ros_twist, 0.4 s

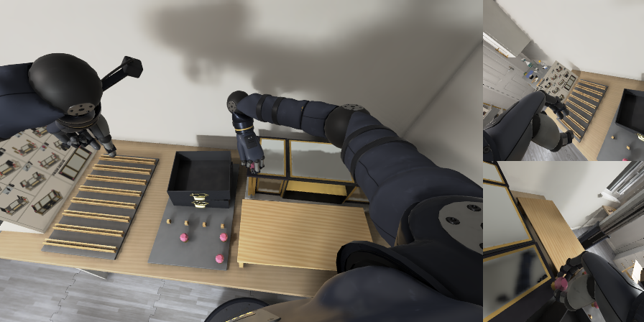R 518 -267 219, 11 0 -99, -99 2 -11, 20, tips 15 29 124, 24 64 125, 6 65 125, -10 43 56, -22 42 51. L 530 100 475, 0 0 -100, -87 -50 0, 29, tips 15 -25 124, 24 -68 125, 7 -69 125, -10 -40 66, -21 -39 60. Base. Head -25 52. Camera 118 -33 827, 56 -26 -79, -43 -90 0

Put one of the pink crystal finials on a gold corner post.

right_twist: {linear: {x: 0.005, y: -0.006, z: -0.017}, angular: {x: 0.01, y: 0.10, z: 0.00}}
right_gripper: {position: 0.005}
right_thumb: {thumb_x: 0.000, thumb_y: 0.000, thumb_z: 0.000}
right_index: {index_x: 0.000, index_y: 0.000, index_z: 0.000}
right_middle: {middle_x: 0.000, middle_y: 0.000, middle_z: 0.000}
right_ring: {ring_x: 0.000, ring_y: 0.000, ring_z: 0.000}
right_little: {little_x: 0.000, little_y: 0.000, little_z: 0.000}
left_twist: {linear: {x: 0.000, y: 0.000, z: 0.000}, angular: {x: 0.00, y: 0.00, z: 0.00}}
left_gripper: {position: 0.029}
left_thumb: {thumb_x: 0.000, thumb_y: 0.000, thumb_z: 0.000}
left_index: {index_x: 0.000, index_y: 0.000, index_z: 0.000}
left_middle: {middle_x: 0.000, middle_y: 0.000, middle_z: 0.000}
left_ring: {ring_x: 0.000, ring_y: 0.000, ring_z: 0.000}
left_little: {little_x: 0.000, little_y: 0.000, little_z: 0.000}
cmd_vel: {linear: {x: 0.000, y: 0.000}, angular: {z: 0.000}}
head: {pan: 0.00, tilt: 0.00}
